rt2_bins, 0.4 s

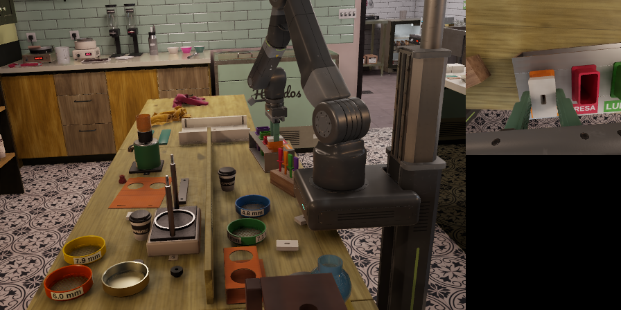R 182 -460 127, 0 0 -100, 13 -99 0, 33. Base. Camera 395 1188 657, -3 -94 -34, -100 5 -4

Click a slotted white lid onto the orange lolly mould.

0 128 128 123 128 128 128 141 128 128 128
